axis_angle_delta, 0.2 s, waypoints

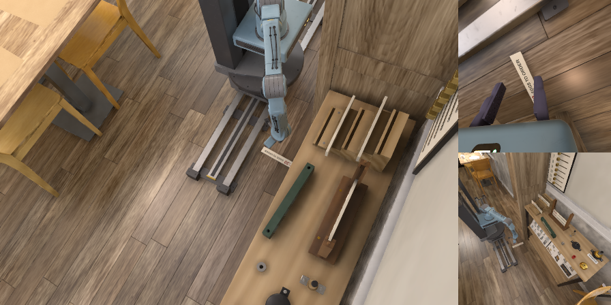R 238 -375 135, -30 11 -95, 28 96 2, 50. Base. Camera 682 -1107 2021, -30 27 -91, 87 48 -15

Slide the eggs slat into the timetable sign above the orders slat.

position: -0.5 -0.5 -2.8; rotation: -0.17 0.01 0.98 8.1
base: 0.0 0.0 0.0
